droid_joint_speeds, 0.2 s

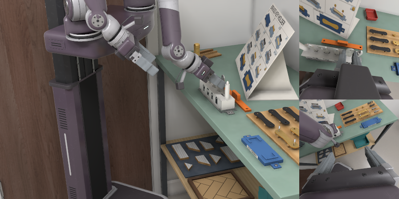R joints 40 -5 46 134 101 44 10, 326 -213 229, 58 40 -71, 54 -84 -3, 94. L joints -45 58 16 91 101 -52 -20, 468 25 95, 55 54 -64, 69 -72 -1, 21. Torso joints 835. Base. Camera 976 -1381 737, -45 79 -43, 88 48 -4

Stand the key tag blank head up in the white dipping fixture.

[0.00, -0.01, 0.00, 0.01, 0.00, 0.00, 0.00, 0.00, 0.00, -0.01, 0.01, 0.01, -0.01, 0.00, 0.01, 1.00, 0.000, 0.000, 0.000, 0.00]
